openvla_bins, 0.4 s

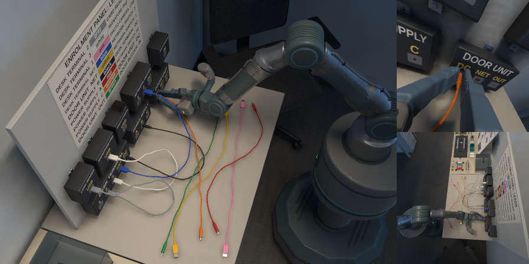R -136 -140 1551, -86 -16 49, 39 -83 41, 9. Base. Camera 1254, -1 -57 -82

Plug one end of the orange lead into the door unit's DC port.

132 129 128 127 128 129 68 128 128 128
